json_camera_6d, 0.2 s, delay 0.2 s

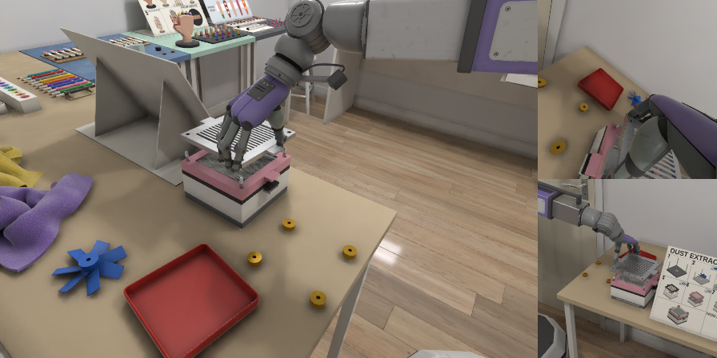R -26 -41 587, -9 78 62, -76 35 -55, 92, tips 16 -14 121, 21 92 122, 4 94 123, -12 97 120, -28 89 104. Base. Camera 1216, 5 -81 -58
{"arm": {"position": [-0.026, -0.041, 0.587], "rotation": [0.648, 0.523, -0.553, -0.756, 0.354, -0.551], "gripper": 0.092, "thumb": [0.016, -0.014, 0.121], "index": [0.021, 0.092, 0.122], "middle": [0.004, 0.094, 0.123], "ring": [-0.012, 0.097, 0.120], "little": [-0.028, 0.089, 0.104]}, "base": [0.000, 0.000, 0.000]}

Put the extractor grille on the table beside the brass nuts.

{"arm": {"position": [-0.022, -0.040, 0.584], "rotation": [0.433, 0.614, -0.660, -0.897, 0.220, -0.384], "gripper": 0.077, "thumb": [0.014, 0.030, 0.121], "index": [0.021, 0.058, 0.121], "middle": [0.005, 0.075, 0.121], "ring": [-0.013, 0.088, 0.121], "little": [-0.028, 0.088, 0.105]}, "base": [0.000, 0.000, 0.000]}
